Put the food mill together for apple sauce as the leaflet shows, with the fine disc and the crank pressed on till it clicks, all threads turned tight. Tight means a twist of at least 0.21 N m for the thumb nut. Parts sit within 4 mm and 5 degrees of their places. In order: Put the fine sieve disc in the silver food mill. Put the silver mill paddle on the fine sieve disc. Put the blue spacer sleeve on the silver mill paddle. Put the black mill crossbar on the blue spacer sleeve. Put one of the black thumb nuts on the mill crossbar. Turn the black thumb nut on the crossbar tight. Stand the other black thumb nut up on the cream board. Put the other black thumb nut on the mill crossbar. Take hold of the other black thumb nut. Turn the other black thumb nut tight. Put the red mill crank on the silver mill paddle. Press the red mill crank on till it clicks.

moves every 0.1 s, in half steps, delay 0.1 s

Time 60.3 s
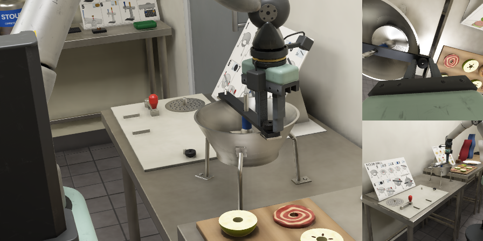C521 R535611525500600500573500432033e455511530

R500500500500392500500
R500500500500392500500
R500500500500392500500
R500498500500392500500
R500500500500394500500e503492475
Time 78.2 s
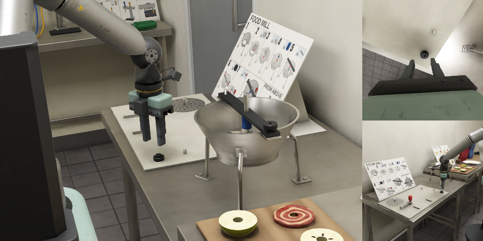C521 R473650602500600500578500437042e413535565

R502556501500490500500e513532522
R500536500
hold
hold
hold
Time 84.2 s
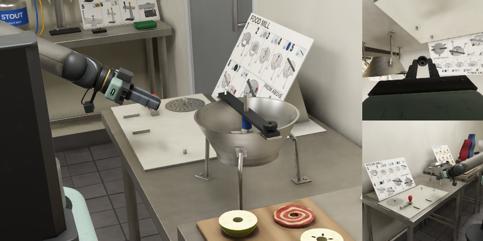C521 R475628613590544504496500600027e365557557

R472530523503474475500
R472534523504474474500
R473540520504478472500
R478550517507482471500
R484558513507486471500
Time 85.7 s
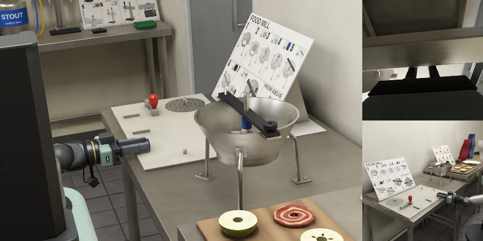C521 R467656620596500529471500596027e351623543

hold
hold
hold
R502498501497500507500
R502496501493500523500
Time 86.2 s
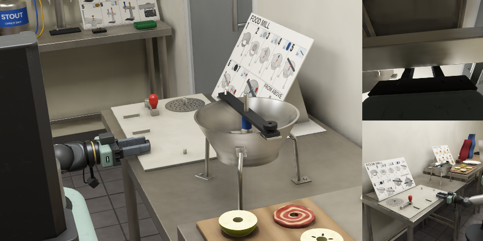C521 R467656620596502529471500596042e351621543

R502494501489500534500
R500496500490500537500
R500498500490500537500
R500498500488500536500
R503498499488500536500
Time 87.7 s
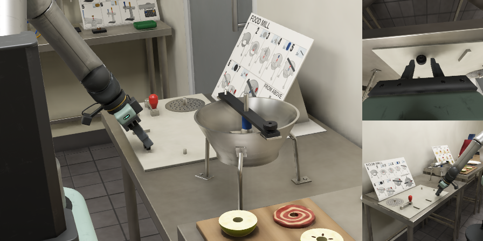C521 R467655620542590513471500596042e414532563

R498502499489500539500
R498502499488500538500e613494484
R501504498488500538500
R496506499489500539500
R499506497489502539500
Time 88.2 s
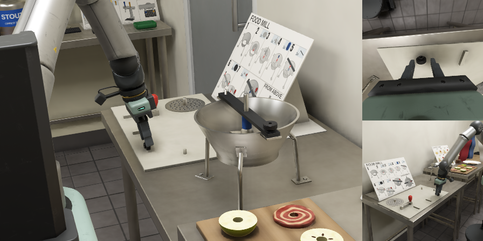C521 R467655620509600503471500596042e444531559

R496504499489502539500
R496506499489500539500
R499506497490500537500
R498506499488500536500
R498504499488500538500
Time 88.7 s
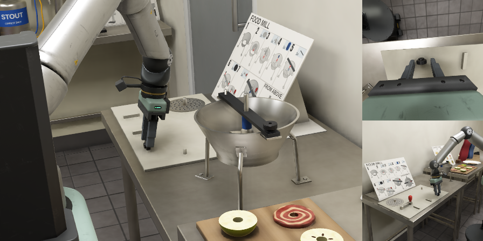C521 R466656620474596492471500596042e464541557

R498504499489500539500
R498504499490500537500
R498504499490502537500
R498506499490502537500
R498506499488500536500
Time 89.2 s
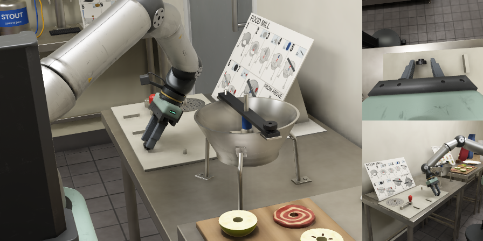C521 R466657620442580483472500596042e476559558

R496506499491500529500
R501504498497500514500
hold
hold
hold
R501500498500500500494
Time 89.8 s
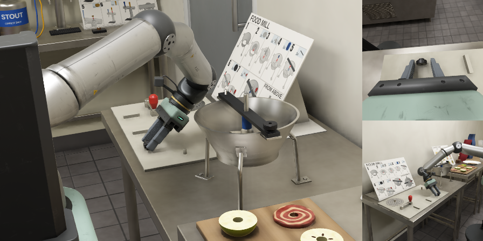C521 R466657620432571480471500596042e479568559

R501500496498500499460
R501500496498500499463
R498500499500500500500
R500500500
R503496499501500498500
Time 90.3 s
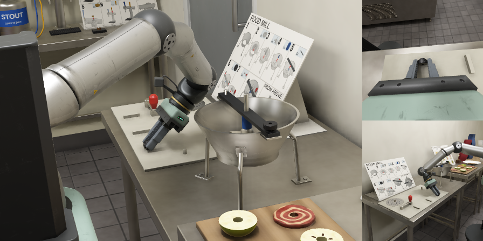C521 R466657619432571479471500596025e479568559

R506472496503502493500
R511446494504502484500
R518444487507504475500
R523456485508504469500
R528460483509506465500
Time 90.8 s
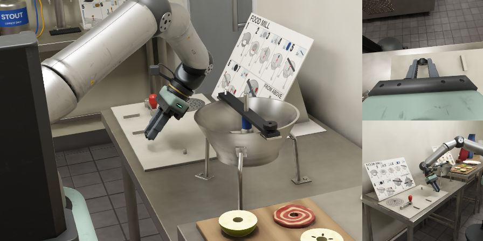C521 R469647617443581485474500597025e476549553

R528460483509506465500
R531454480507506464500
R536450479507506464500
R542442475507506464500
R550434470505506465500
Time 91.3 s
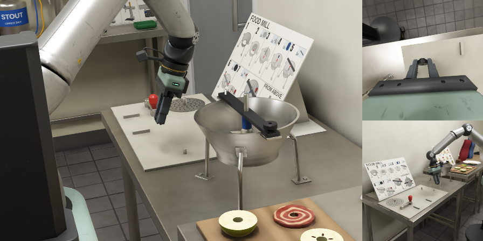C521 R478635612473596495479500598025e465526543

R559428465505508465500
R562424462505508464500
R564426456504506463500
R565430452503506465500
R569434449503506465500
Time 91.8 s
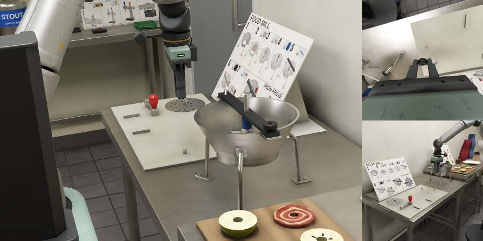C521 R495615601507600501486500599025e452510530

R568438447503506465500
R558452456503506465500
R547470467503506465500
R535484477502506462500
R529494481502506462500
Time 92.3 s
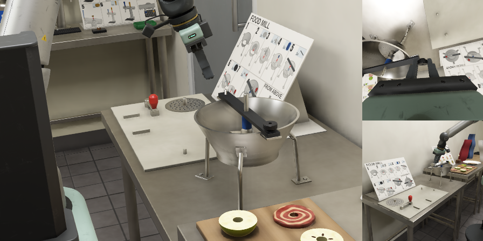C521 R511602589540592503492500600025e442503522

R525500484501508464500
R523506485500508466500
R520520486500506468500
R517530489500504472500e475516544
R510522495500502483500
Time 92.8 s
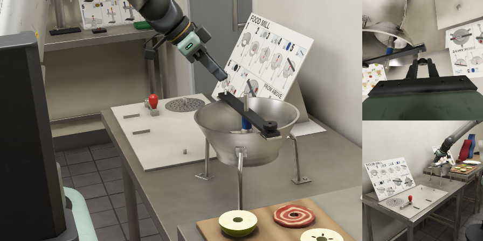C521 R517604585567574501498500600025e435505529

hold
hold
hold
R498504499
R499508497
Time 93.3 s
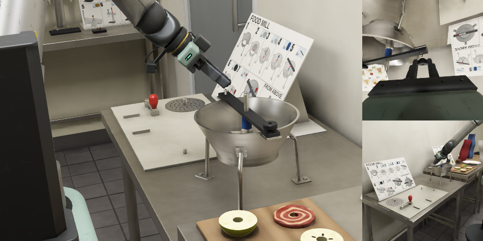C521 R518606584571571501499500600025e434505530

R501510498
R500512500
R499514502
R498516499
R500510500
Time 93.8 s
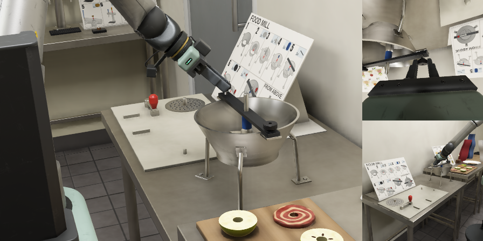C521 R518609584571571500499500600025e434506533

R498504499
hold
hold
R498504499500500500513
hold
hold
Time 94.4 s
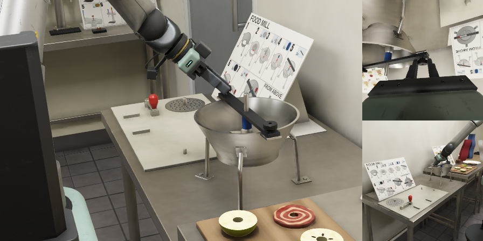C521 R518610584571571501499500600038e434507533

hold
R500500500499502508500
R500502500500502522500
R503502499501500530500
R503502499500500534500
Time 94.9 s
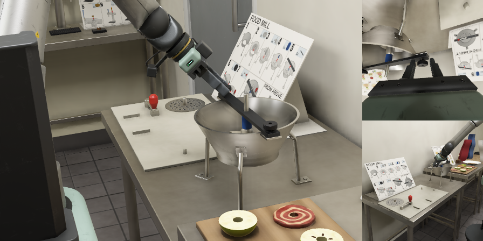C521 R518610584563578500500500600038e439506530

R500502500500500534500
R499502502502500535500
R497500501502500535500
R498500499500498534500
R498500499500498534500
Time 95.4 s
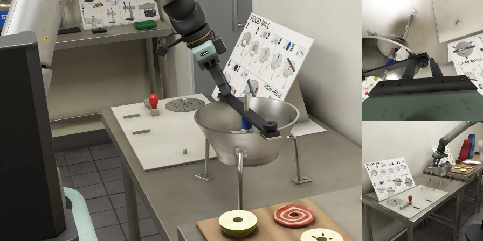C521 R518611584534594500500500600038e451507524

R500500500500500534500
R500500500500500534500
R498500499502500535500
R498500499501500526500
R500500500500500511500
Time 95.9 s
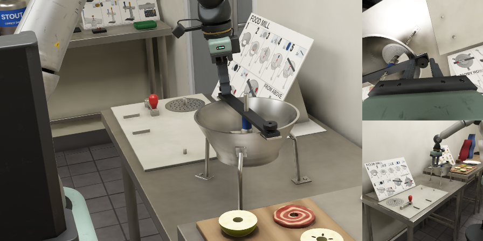C521 R518610584503600500499500600038e463512523

hold
hold
R500500500
R500500500500500500481
hold
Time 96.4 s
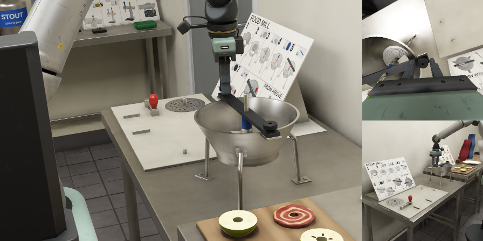C521 R517610584500600500499500600026e463512523

R500500500
hold
hold
R500500500500500500493
R500500500500500500504
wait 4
R500500500500544500500
R500502500500586500500
R500502500500600500500
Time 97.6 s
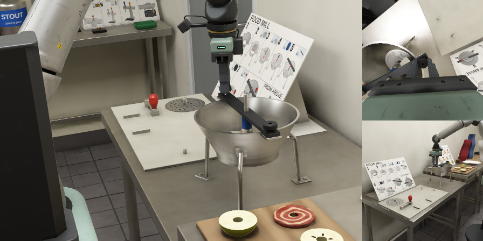C521 R517610584500600500531500595025e462512525

R500502500500600500500
R500502500500600500500
R500502500502600501500
R500502500500600500500
R500502500500602500500
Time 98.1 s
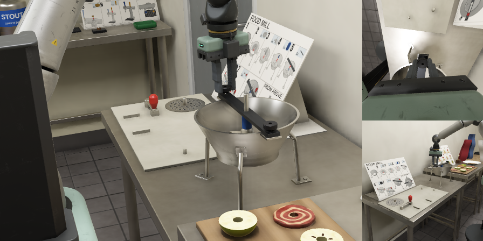C521 R517610584500600500596500528025e457512530

R500502500500602500500
R498502499500600500500
R498502499500600500500
R498502499500600500500
R498502499500600500500
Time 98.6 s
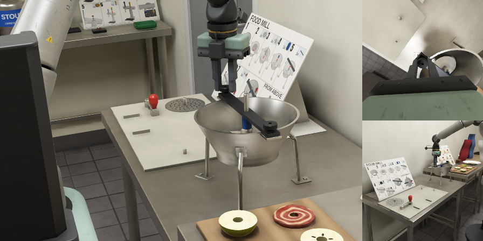C521 R518611584500600500577500436025e452513535

R498502499500600500500
R498502499500600500500
R498502499500600500500
R498502499500600500500
R498502499500600500500
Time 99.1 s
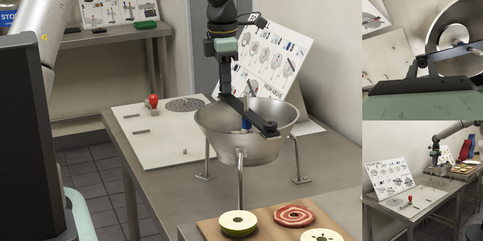C521 R518611584500600500491500400025e448515540

R498502499500602500500
R498502499500602500500
R498500499500600500500
R498500499501600498500
R498500499501602498500
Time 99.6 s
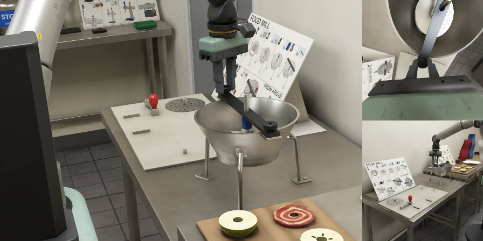C521 R518611584500600500412500452025e442518547

R498500499500600500500
R500500500500600500500
R500500500500600500500
R500500500500600500500
R500500500501594498510
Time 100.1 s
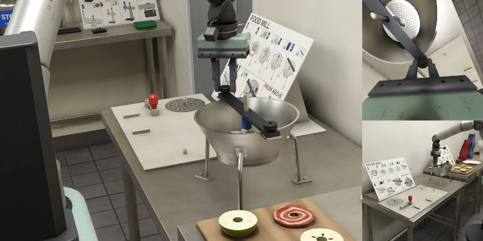C521 R517611584500600500411500545025e438523554

R500500500501558498508
R500500500500510500500
R501500498500454500500
R500500500500412500500
R500500500500394500500
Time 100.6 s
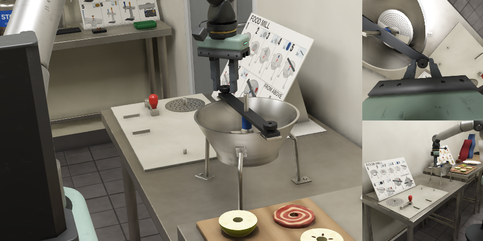C521 R517611584500600500407500537033e438522552

R500500500500392500500
R500500500500392500500
R500500500498392499500
R500500500498392499500
R500500500500394500500
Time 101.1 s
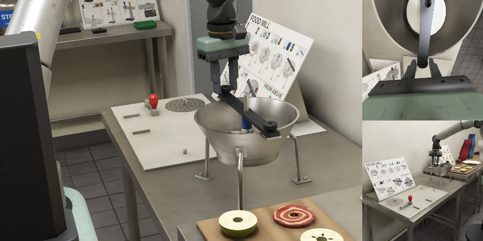C521 R517611584500600500422500438033e443517545

R500500500499394502500
R500498500499392502500
R500500500500392500500
R500500500500392500500
R500500500500392500500
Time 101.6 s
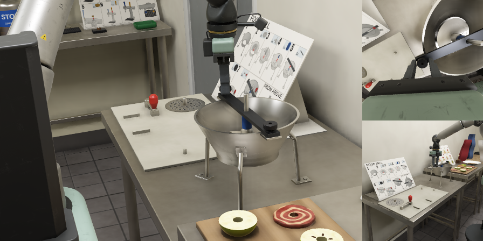C521 R517611584500600500514500401033e449514538

R500500500500392500500
R500500500500392500500
R500500500500394500500
R500500500500394500500
R500500500500392500500
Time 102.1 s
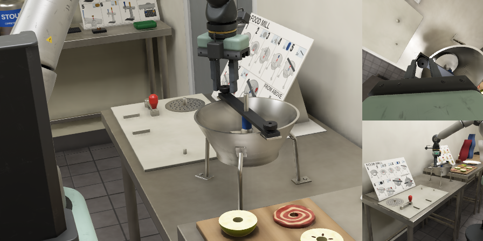C521 R517611584500600500593500462033e454512532

R500500500498392499500
R500500500498392499500
R500500500500392500500
R501500498500394500500
R500500500500392500500
